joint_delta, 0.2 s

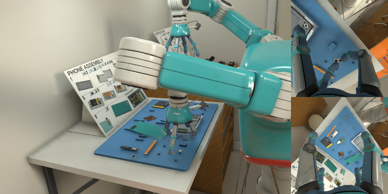R joints 117 64 -76 103 122 -100 -22, 403 -191 265, 0 0 -100, 1 100 0, 126, tips 0 -73 123, 72 0 123, 0 72 123, -72 0 123. L joints 108 59 -97 136 -83 67 -86, 315 160 47, 1 0 -100, -100 2 -1, 12, tips 0 14 110, 94 0 111, 0 -12 109, -93 0 112. Torso joints 340. Base. Camera 83 892 480, 40 -85 -33, -91 -39 -9

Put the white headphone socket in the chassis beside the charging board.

R500501500500500500500500 L483527487520476498493505t500501501i502500498m500496502r497500497 B500500500
